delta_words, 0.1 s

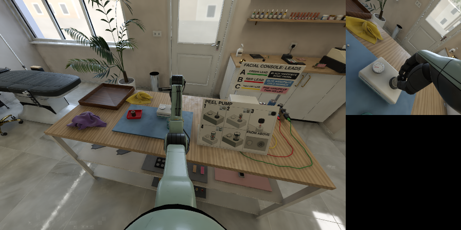R 5 548 760, -1 100 0, 2 0 100, 19, tips 20 37 148, 31 75 150, 8 76 149, -13 50 69. Camera 691, 0 66 75, 100 0 0

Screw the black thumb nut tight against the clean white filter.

R right 1 cw 19 tipright 1 close 15t501512496i499493498m500494498r500500499
